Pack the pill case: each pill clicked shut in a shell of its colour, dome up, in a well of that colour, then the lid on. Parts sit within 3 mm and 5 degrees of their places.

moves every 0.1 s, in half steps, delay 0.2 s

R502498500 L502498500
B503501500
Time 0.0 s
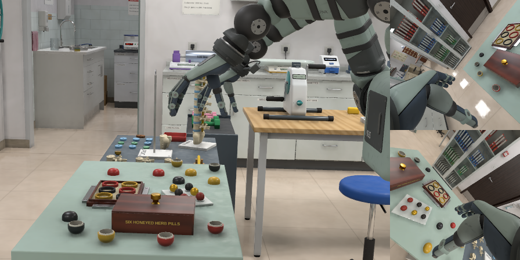C511 R517563641499600500400499504080t513490603i518589604m503590605r489590602e590483606 L503547526500600500600500495081t513510603i518411604m503411605r489410602e581491482

B511504500
B523508500
B533511500
B541514500
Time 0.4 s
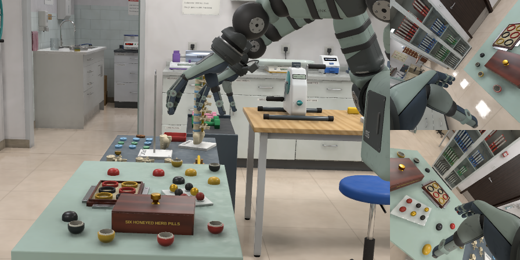C511 R513563640499600500400499504080t513490603i518589604m503590605r489590602e584483605 L499546525499600499600501495081t513510603i518411604m503411605r489410602e576491481

B546516500
B548517500
B547516500
B543515500
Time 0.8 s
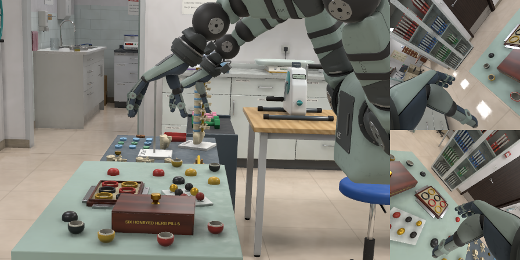C511 R492564634500600500400500504080t513490603i518589604m503590605r489590602e565483599 L477548518500600500600500495081t513510603i518411604m503411605r489410602e556491475

B537512500
B528509499
B518506500
L509496504
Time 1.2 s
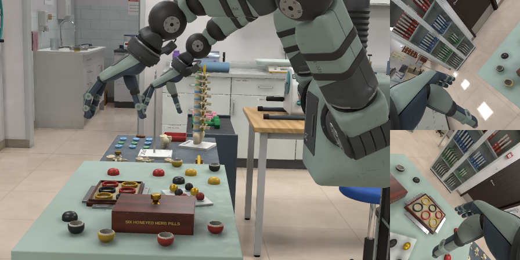C511 R474563628500600500400500504080t513490603i518589604m503590605r489590602e548483594 L460548513500600500600500495081t513510603i518411604m503411605r489410602e540491470

hold
hold
hold
hold
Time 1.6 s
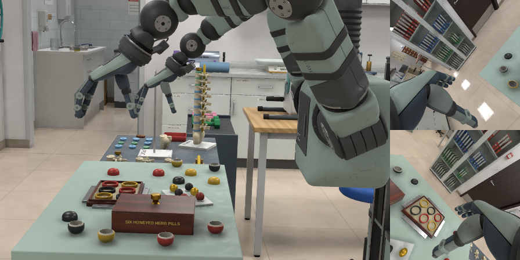C511 R474563628499600500400499504080t513490603i518589604m503590605r489590602e547482593 L460547513499600500600501495081t513510603i518411604m503411605r489410602e538491469

hold
hold
hold
hold
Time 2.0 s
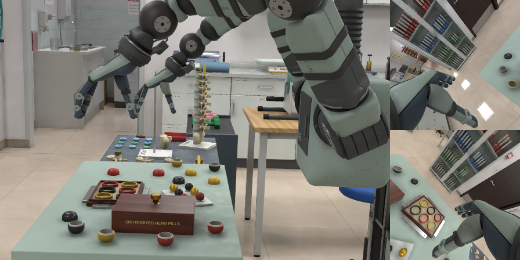C511 R473564628500600500400500504080t513490603i518589604m503590605r489590602e546483593 L459548513500600500600500495081t513510603i518411604m503411605r489410602e538491470

hold
hold
Rr500499500
Ri501500500m501500500r500483501
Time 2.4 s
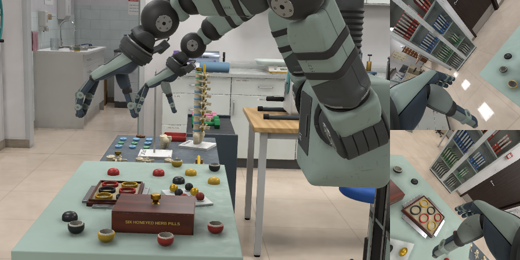C511 R474563628499600500400499504080t513490603i518589604m503590605r489590602e546483593 L459547513500600500600500495081t513510603i518411604m503411605r489410602e538491470

Ri502500500r501456489
Rm502500500r502447464
Rr502463455
Rr501486465
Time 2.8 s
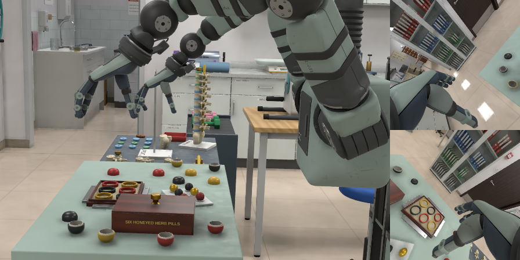C511 R474563628499600500400499504080t513490603i519589604m504590605r490547592e546483593 L459547513500600500600500495081t513510603i518411604m503411605r489410602e538491470

hold
Rr500500495
R503500503t500501500i500496501m500498500 L503498497
R513500515t500505501i500492501m500495500 L509498482
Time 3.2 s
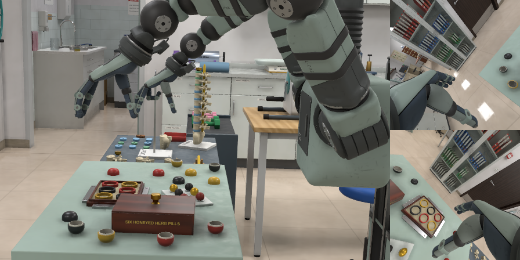C511 R473563628499600500400499504080t513489603i520589604m505590605r491534557e546483593 L459547513500600500600500495081t513510603i518411604m503411605r489410602e538491470

R525500533500500498500t500508501i500490501m500492500 L513500462
R540500555t500510501i500489500m500490500 L521500437
R552502574t500511500i500495500m500489500 L526498420
R558506582t500505500i500496500m500494500 L527498414
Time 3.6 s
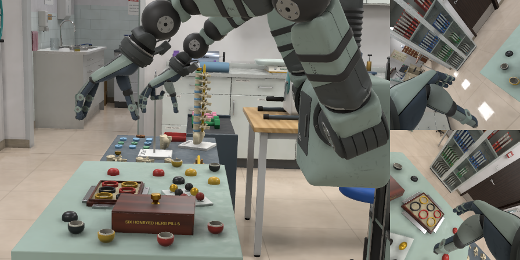C511 R478564636500600500400500504070t513497604i520578606m505582605r491534556e547481598 L461547504500600500600500495081t513510603i518411604m503411605r489410602e542492463

R558512584t500505500i500496500m500495500e491502553 L528500412e530536437
R555516586t500506500i500497500r500500499e487508554 L526500412e524548436
R554520583500500500500t501524498i500489500m500489499r500500498e495508565 L524500411e523554440
R554524581t500502500i500499500m500498500r500500499e488516565 L525500414e527548449
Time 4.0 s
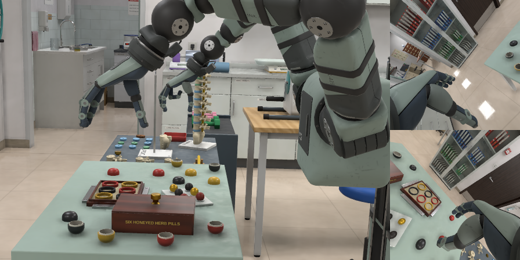C511 R490566654500600500400500504056t513505604i520573605m505574605r491534556e548481611 L467547485499600500600501495081t513510603i518411604m503411605r489410602e550500449

R555530579e488520567 L526500418
R555538579r500500501e498520576 L523500431
R553544577e505524581 L516498452
R550552574 L510498476
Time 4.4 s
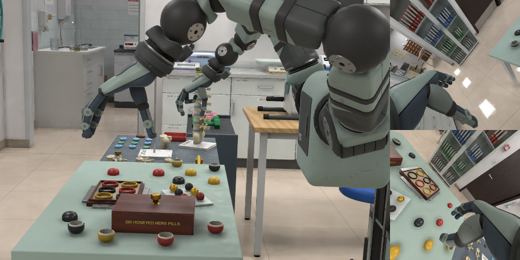C511 R502573672500600500400500504050t513509605i520571605m505572605r491534555e547484627 L472547467499600500600501495081t513510603i518411604m503411605r489410602e556510439

R545560569
R540568563
R538576557
R532580545
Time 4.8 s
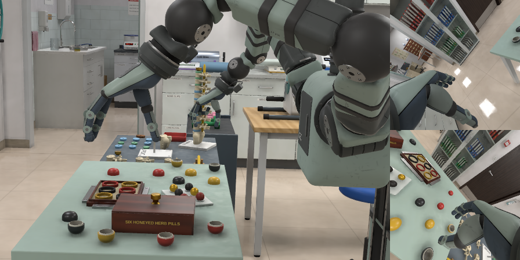C511 R512586688500600500400500504052t513507605i520572605m505572605r491534555e549493645 L473547463500600499600500495081t513510603i518411604m503411605r489410602e557511438

R528580536
R521566526
R513548515
R504526507
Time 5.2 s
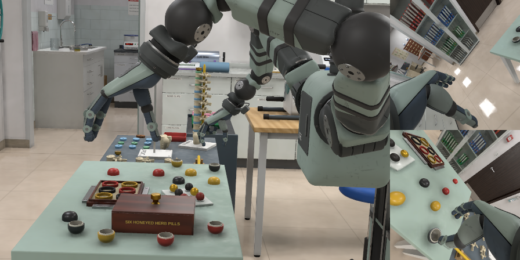C511 R518603696500600500400500504052t513507605i520572605m505572605r491534555e550504659 L473547464500600499600500496081t513510603i518411604m503411605r489410602e557511438

R502506500
R502498499
hold
hold
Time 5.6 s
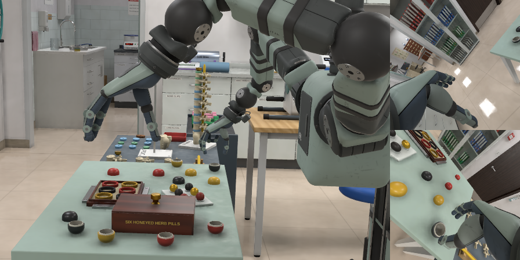C511 R518607697500600500400500504052t513507605i520572605m505572605r491534555e550507661 L473547464500600499600500496081t513510603i518411604m503411605r489410602e557511438

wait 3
R502498499 L503498497
hold
R502498499
hold
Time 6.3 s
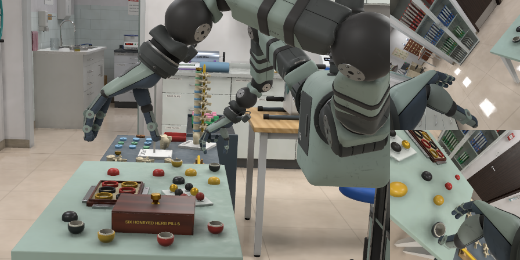C511 R518607697500600500400500504052t513507605i520572605m505572605r491534555e550507661 L473547463500600499600500496081t513510603i518411604m503411605r489410602e557511438

R502498499
R502502500t500503500i500499500m500498500
R499524504t500506500i500495500m500495500
R498548508
R499550506t500505500i500495500m500495500
R501540502t500504500i500495500m500495500
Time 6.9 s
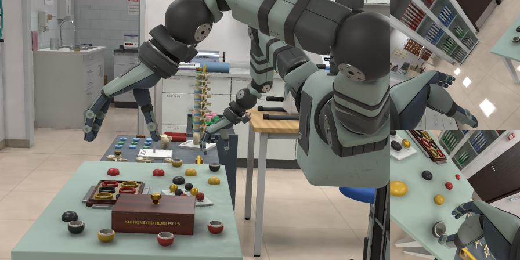C511 R518610698500600500400500504046t513510605i520569605m505569605r491534555e550511663 L473547463500600499600500496081t513510603i518411604m503411605r489410602e557511438

R502524499t500504500i500495500m500495500
R502510499t500504500i500495500m500495500
Rt500504500i500495500m500495500
R502496499t500499500i500499500m500495500
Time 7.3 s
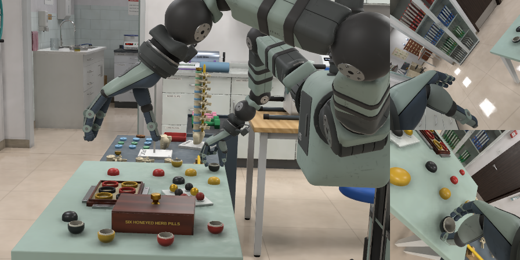C511 R518618698500600500400500504036t513515605i520563605m505563605r491534555e550515666 L473547464500600499600500496081t513510603i518411604m503411605r489410602e557511438

R500478498t500503499i500499499m500499499
R495458495t500508499i500497499m500498499r500500498
R477440476t501514498i500495499m500497499
R458432455t501512498m500496499r500500497
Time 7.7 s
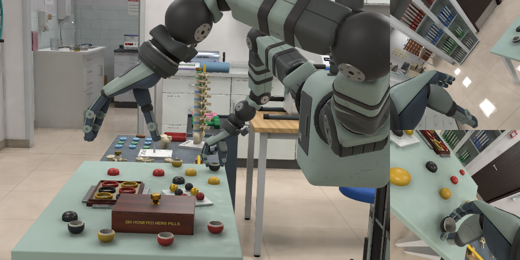C511 R517615698500600500400500504034t513515604i520561605m505561605r491534555e550512664 L473547464500600499600500496081t513510603i518411604m503411605r489410602e557511438

R440444440t501512498i499493499m500494498
R431464430r500500498
R427480427m500493498r500500498
R425488428t500509498i499495499m500495499r500500498
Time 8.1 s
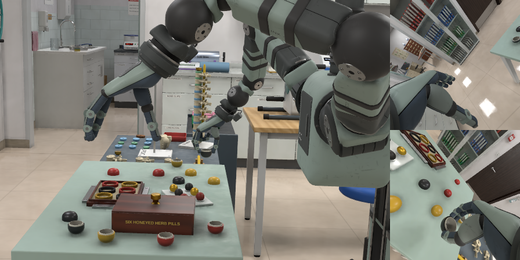C511 R507603688500600500400500504031t513517604i520561605m505561605r491534552e543501651 L473547463500600499600500496081t513510603i518411604m503411605r489410602e557511438

R423494428t500507498r500500498 L504498501
R423496426r500501498
R425498426t501508499m500496499r500501498
R425498426i500496500r500501498
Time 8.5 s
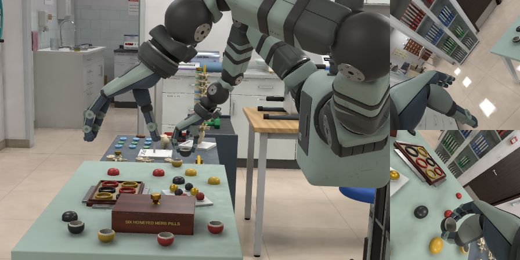C511 R489601671500600500400500504032t513516604i520560605m505561605r491534550e534499638 L473547463500600499600500496081t513510603i518411604m503411605r489410602e557511438

R423498426
R423498426
R423500428
R423498428502500500500
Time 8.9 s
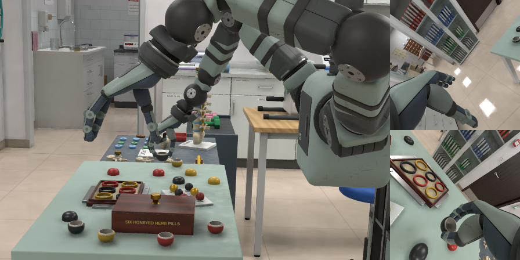C511 R472601654500600500400500504032t513516604i520560606m505561605r491535548e526499625 L473547463500600499600500496081t513510603i518411604m503411605r489410602e557511438

R423498428
R425500428
R425504428
R430512432
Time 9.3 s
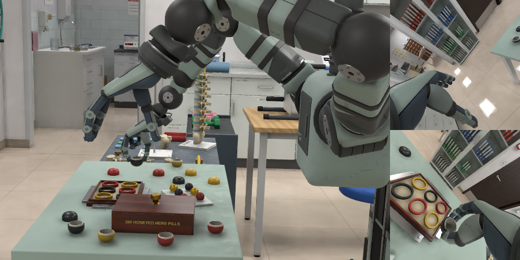C511 R455601638500600500400500504032t513516604i520560606m505561605r491535548e520503613 L473547463500600499600500496081t513510603i518411604m503411605r489410602e557511438

R450524451
R472530473
R488520491
R498506500
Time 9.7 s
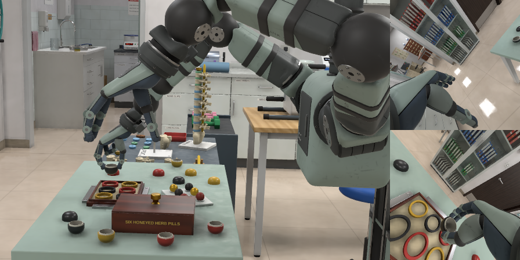C511 R441605624500600500400500504032t513516604i520560606m505561605r491535548e515511607 L473547463500600499600500496081t513510603i518411604m503411605r489410602e557511438

hold
hold
hold
hold
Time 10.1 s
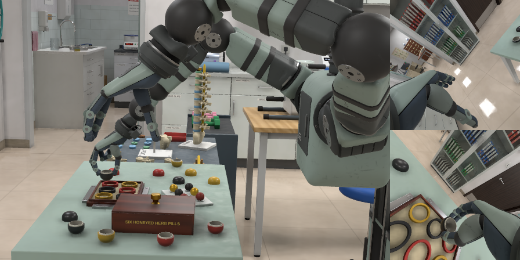C511 R440607623500600500400500504032t513516604i520560606m505561605r491535548e514511607 L473547463500600499600500496081t513510603i518411604m503411605r489410602e557511438

hold
hold
R503500503
hold
R503500503
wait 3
R503520495t500504500i500498500m500498500
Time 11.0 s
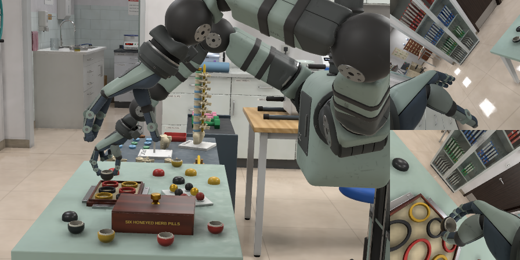C511 R440607624500600500400500504032t513516604i520560606m505561605r491535548e514511607 L473547463500600499600500496081t513510603i518411604m503411605r489410602e557511438

R504540491t499500500i500499500m500499500
R504538493t500499500i500501500m500501500
R502524499
R502514500t500499500i500502500m500502500
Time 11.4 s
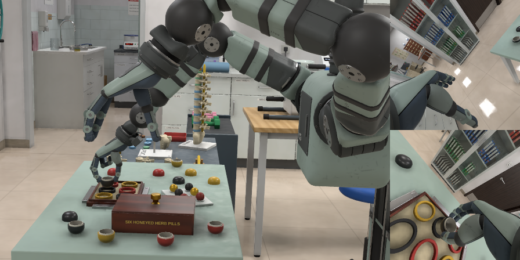C511 R441613622500600500400500504034t513515605i520561606m505561606r491535548e512515607 L473547463500600499600500496081t513510603i518411604m503411605r489410602e557511438

R502506500i500502500
Rt500495500i500505500m500505500
R501496502t500493500i500509500m500508500r500499504
R502478500t500493500i500509500m500508500r500499505
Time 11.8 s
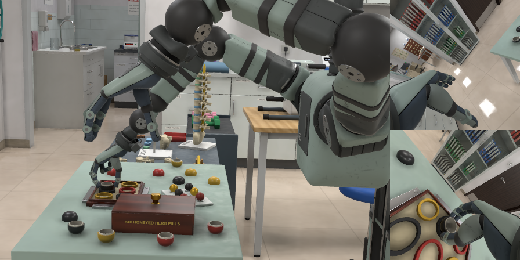C511 R441615622500600500400500504038t513513605i520564606m505564606r491535548e512517607 L473547463500600499600500496081t513510603i518411604m503411605r489410602e557511438

R503460495
R508452469r500500504
R513454439
R515466415r500500502
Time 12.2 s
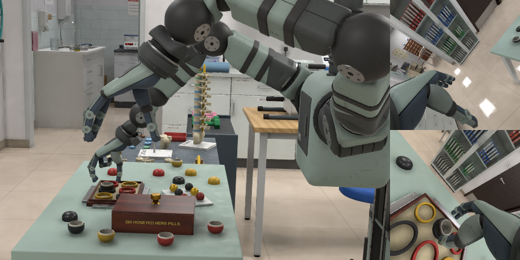C511 R441609619500600500400500504053t513507605i520572606m505571605r491534553e514511605 L473547463500600499600500496081t513510603i518411604m503411605r489410602e557511438

R515482403r500500501e521480449
R516494401e516484469
R518498399e513486482
R518498399500500500500e507494489
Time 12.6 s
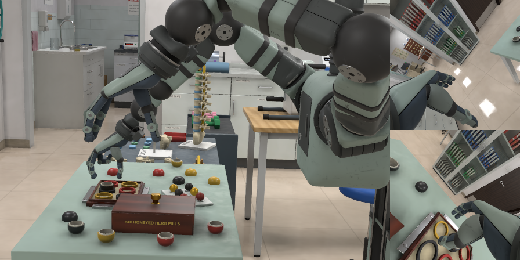C511 R444604598500600500400500504053t513506605i520572606m505572605r491534555e519506594 L473547463500600500600500496081t513510603i518411604m503411605r489410602e557511438

R518500399e500502490
R517498397e495510486
R515500397e492516482
R517500397e492522473
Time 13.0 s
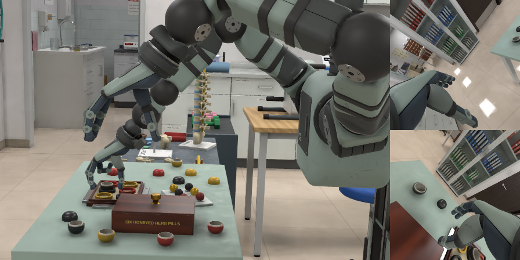C511 R448604575500600500400500504053t513506605i520572606m505572605r491534555e520505592 L473547463500600499600500496081t513510603i518411604m503411605r489410602e557511438

R516500399e491528471
R516502399e487536470
R517508403e483546467
R513518429e484546473
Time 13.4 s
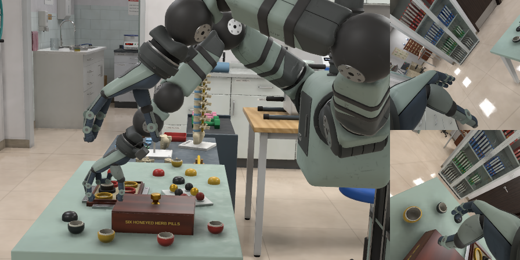C511 R451604552500600500400500504053t513506605i520572606m505572605r491534555e518510586 L473547463500600499600500496081t513510603i518411604m503411605r489410602e557511438

R508524459e483542484
R504516483e487530495
R502506499e494514501
R503500503500498502500e496508501
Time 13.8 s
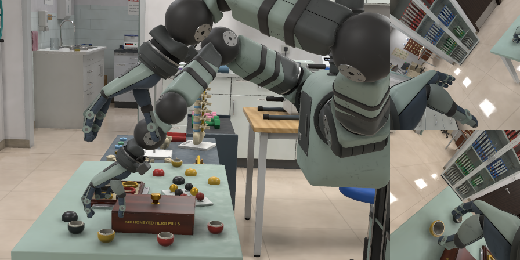C511 R453608541501600500400501505053t513506605i520572606m505572605r491534555e515519582 L473547463500600499600500496081t513510603i518411604m503411605r489410602e557511438

R503498503
hold
hold
R502520500t500503500i500499500m500496500e490524500
R502542500t500504500i500497500m500495500e481544504
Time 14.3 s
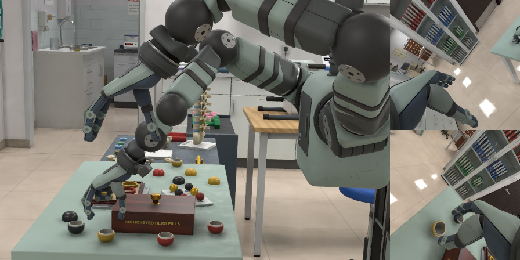C511 R453608541500600500400500504053t513506605i520572606m505572605r491534555e515519583 L473547463500600499600500496081t513510603i518411604m503411605r489410602e557511438

R503544503t500504500m500495500e478548505
R501532502t500504500i500497500m500495500e484538506
R504518501500500500500t500504500i500496500m500495500e492524500
R503508503t500504500i500496500m500495500e496514499
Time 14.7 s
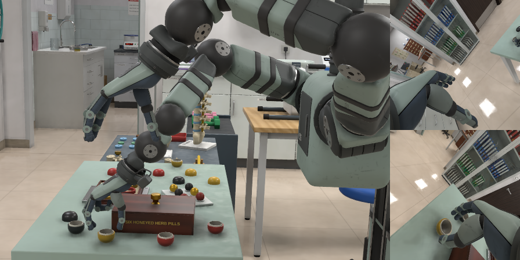C511 R453616541500600500400500504046t513510605i520570606m505567606r491534555e511527584 L473547463500600499600500496081t513510603i518411604m503411605r489410602e557511438

Rt500504500i500495500m500494500
R501496502t500504500i500494500m500494500
R501478502t500504500i500494500m500494500
R501456506t499500500i500493500m500500499
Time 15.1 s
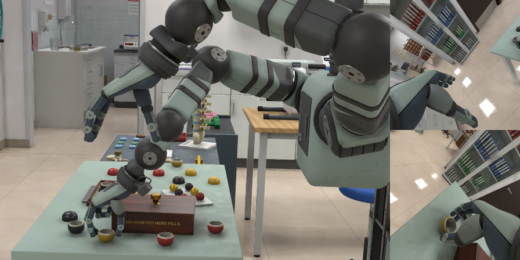C511 R453618541500600500400500504036t513514605i520565606m505561606r491534555e510528585 L473547463500600499600500496081t513510603i518411604m503411605r489410602e557511438

R498436526i500493499
R495426554t500501499i499497499m500498499
R489440580t501508499i499497499m500495499
R485458597t502513498i499497499m500493499r500500498
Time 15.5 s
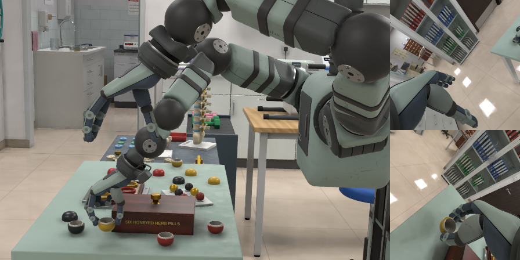C511 R452608545500600500400500504034t512512605i521558606m505560605r491534555e512519591 L473547463500600500600500496081t513510603i518411604m503411605r489410602e557511438

R483476605t501511498m500495499
R484486607r500500497
R484492607500500498500t501510499i499495499
R484496607r500500498
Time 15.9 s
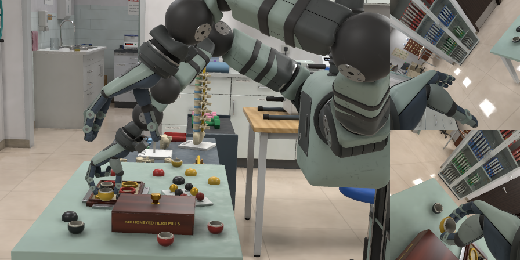C511 R448600566500600500400500504032t513514604i520559605m505558605r491534553e514512609 L473547463500600499600500496081t513510603i518411604m503411605r489410602e557511438

R482498607m500495498r500500498
R484502607r500500498
R485512605t500511498i500495499m500494498r500500498
R485522597r500501498
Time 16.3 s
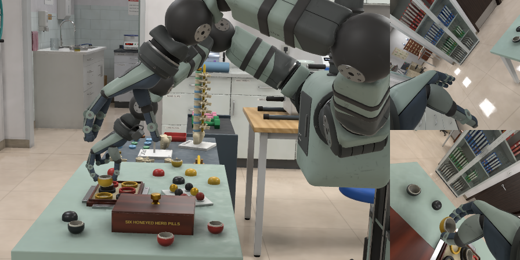C511 R444599590500600500400500504032t513514605i520559605m505558605r491534551e517512625 L473547463500600500600500496081t513510603i518411604m503411605r489410602e557511438

R489532569r500501498
R495536536t500512498r500501498
R499524514
R501508506t501512498r500501499
